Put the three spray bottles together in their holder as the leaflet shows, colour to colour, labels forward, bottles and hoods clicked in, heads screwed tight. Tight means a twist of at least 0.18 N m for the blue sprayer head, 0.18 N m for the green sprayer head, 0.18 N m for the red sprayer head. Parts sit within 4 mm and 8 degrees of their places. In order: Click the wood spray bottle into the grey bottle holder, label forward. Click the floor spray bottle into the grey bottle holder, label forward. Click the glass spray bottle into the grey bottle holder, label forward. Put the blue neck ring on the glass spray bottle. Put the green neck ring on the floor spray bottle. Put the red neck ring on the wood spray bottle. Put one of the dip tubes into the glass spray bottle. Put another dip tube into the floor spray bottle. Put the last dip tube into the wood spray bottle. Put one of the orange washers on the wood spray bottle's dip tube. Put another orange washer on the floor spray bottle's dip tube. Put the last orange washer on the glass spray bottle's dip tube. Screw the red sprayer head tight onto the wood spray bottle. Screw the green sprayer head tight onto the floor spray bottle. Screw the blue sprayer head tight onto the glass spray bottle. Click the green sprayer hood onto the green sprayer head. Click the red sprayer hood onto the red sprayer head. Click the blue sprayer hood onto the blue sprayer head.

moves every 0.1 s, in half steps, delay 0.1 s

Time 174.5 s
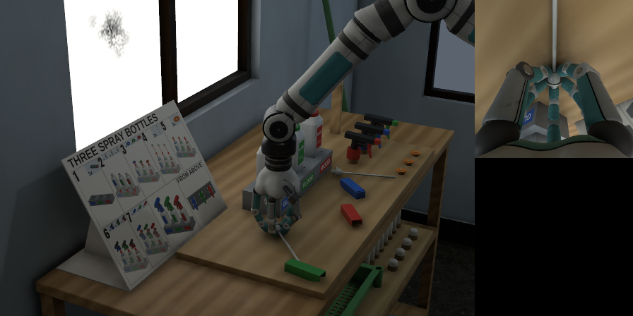C523 R522712641500600500419500558024t500480647i520494647m511516647r488516648l482494647e594577634

Ri488504493m494491494r507490493l509503494
Ri489503494m496492495r507491494
Rt500508496i487501494m502497499r506493495l502498500
Ri487500494m503497500r506493496l502497501
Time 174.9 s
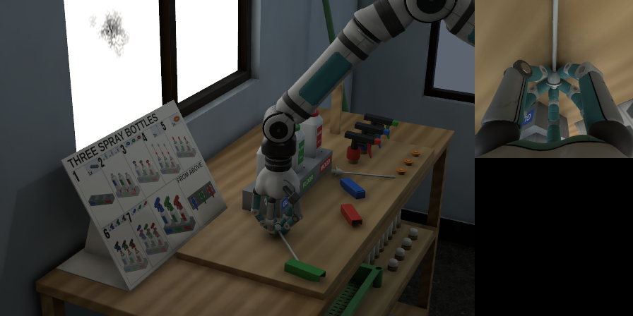C523 R522713641500600500419500558018t500480646i520496646m507512643r490514645l487497643e594577634

Rl502497500
R502494501
R503476503499498502500
R505450506500494506500
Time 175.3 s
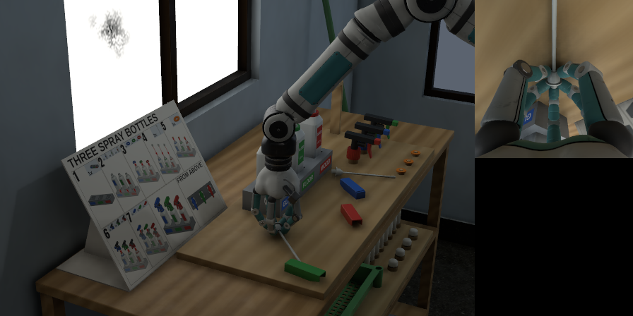C523 R522712641500600500419500558019t500480646i520495646m508513644r490514645l486497644e594577634

R511422520503482518500t500509496i487500494m503496500r505494496l502496500
R518404535507470531500
R521394546512468541500
R521390553517470545500
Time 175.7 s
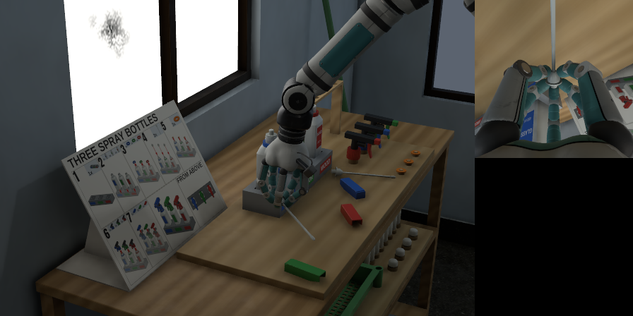C523 R524691648477597504411478541020t500479647i519493646m509513645r490514645l486496644e611559635

R520392563523474549500
R522396572526480550500t500510494i487501493m503495498r504495496l503496499
R522398576529486547500
R519400579534488546500
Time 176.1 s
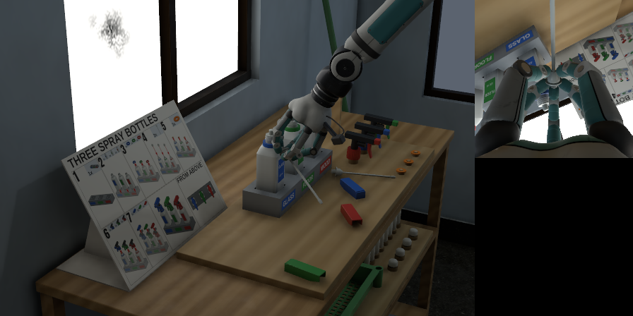C523 R528667663443580515422441519021t500479646i519493646m510513645r490514645l486496644e634545635

R519402581538492545500m501495498r504495497l503495499
R522404584541496544500t500511495i486502493m498495498
R522404584546498541500
R518404583551500539500i487501494m495498498r507494496l505496498
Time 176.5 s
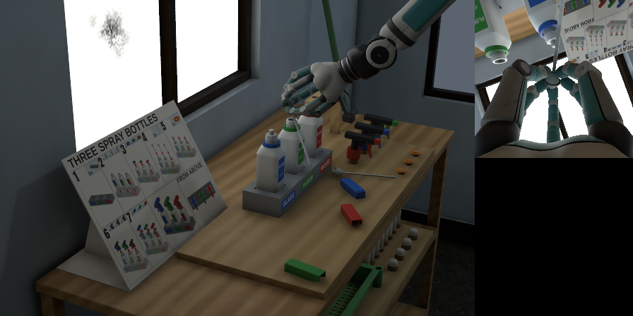C523 R531648679421554530442418496022t500479646i518494645m514511645r488514646l484495645e645541635

R518410585553504537500
R516420583554506534500i489500495m495499499r509494496
R513454567549506524500
R509488547538506514500
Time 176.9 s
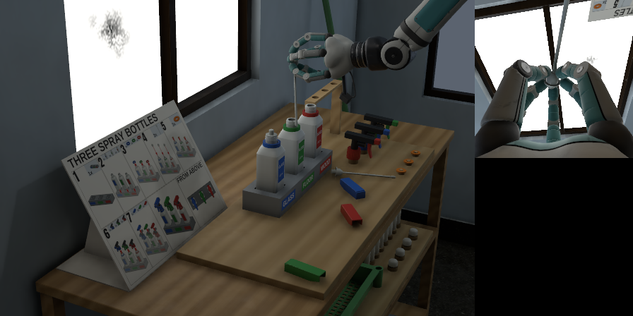C523 R534628697413517546464415462022t500480646i517494645m511512645r489516646l483494645e648541636

R503502524520504508500i489498495r504492495l508499496
R501502509507502504500t500508496i493496497m501501500r497497499l509500496
Rt500507497i495496498m502502501r495498500l507500497
Rt500507496l506500497
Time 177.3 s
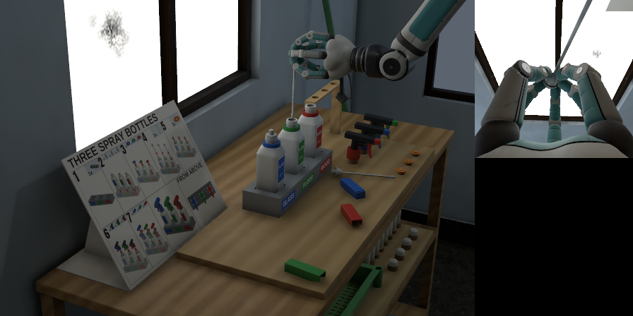C523 R535628702413506549467419452017t500481646i516496644m510512645r494513644l482493646e642543641

R502498501t500508496i496496499m497497498r496498501
Rl508501497
R502498501506500500500
R503500499521500498500i496495499m499501499r496497500l508502496
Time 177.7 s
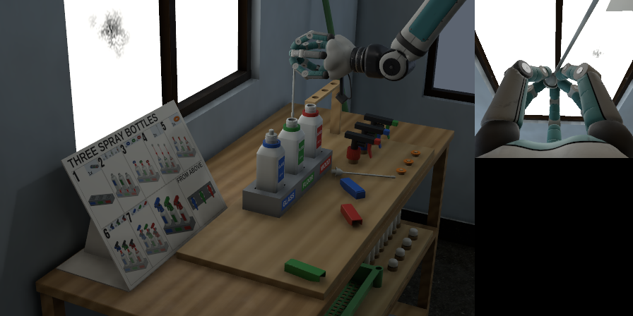C523 R534628702413506550467419451017t500481646i516496644m508510644r492514645l482493646e642543641

R501504498532498497500
R501506498535498496500
R501504498535500496500
R501502498534502498500
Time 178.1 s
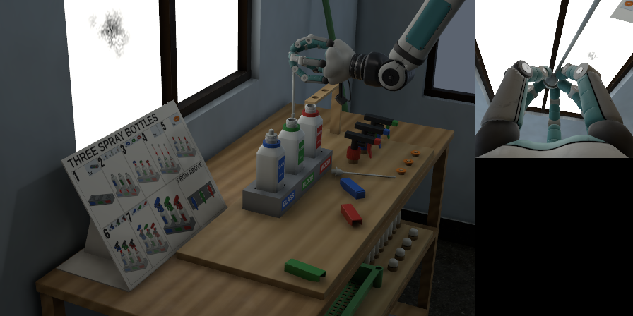C523 R534629701413497549465434433017t500481646i516496645m508511643r492514645l482493646e638545643

R503502499525502499500
R503500499513500500500
Ri497495499m500499500r496496499
hold
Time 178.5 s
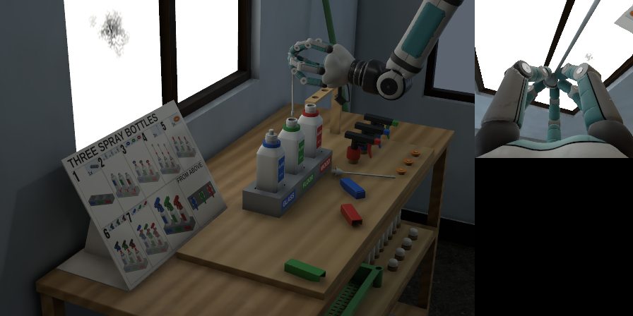C523 R534629701413490549464446424017t500481646i516496645m508511643r492514645l482493646e633547646

R504498501
Ri497496499m498499499l507503496
R503500503
R503506509m499500500
R503516516
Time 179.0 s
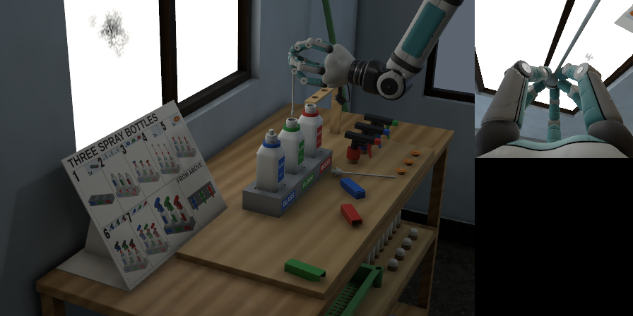C523 R534629701413490549464446424017t500481645i516496644m508511643r492514645l481494646e633547646

R503530511
R501542503
R501558498499500497500
R501572496497500495500
